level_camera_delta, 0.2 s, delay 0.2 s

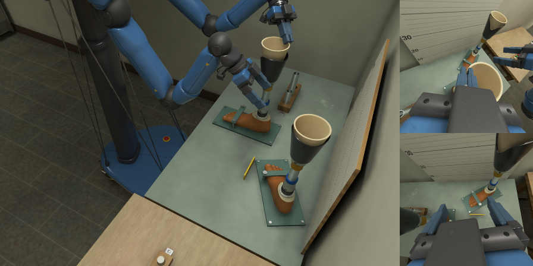R 210 656 772, 67 71 -23, -32 0 -95, 94. L 320 582 991, 21 57 -79, -93 -14 -35, 5. Base. Camera 1044, 0 74 67, 100 0 0

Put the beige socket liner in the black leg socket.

R500500500 L502507497500500500496 B500500500
